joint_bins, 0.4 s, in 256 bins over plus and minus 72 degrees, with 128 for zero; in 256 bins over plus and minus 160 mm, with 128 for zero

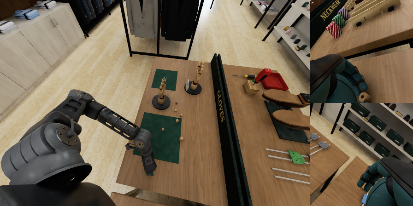R joints 36 106 -28 131 -110 78 -103, 422 -458 1123, 0 1 -100, 76 -65 0, 56, tips 15 11 124, 24 82 125, 6 82 125, -10 41 66. L joints 14 61 -65 127 68 -51 -58, 210 132 761, 0 0 -100, 30 95 0, 21, tips 15 -30 124, 24 -66 125, 6 -65 125, -10 -40 66. Torso joints 369. Base. Head 53 56. Camera 203 57 1521, 34 45 -83, 80 -60 0

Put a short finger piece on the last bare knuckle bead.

128 128 128 128 128 128 128 148 128 128 128 128 128 128 128 128 128 128 128 128 128 127 128 127 128 129 127 28 128 127 128 128 130 128 128 133 128 128 128 128 128 128 128 128 128 128
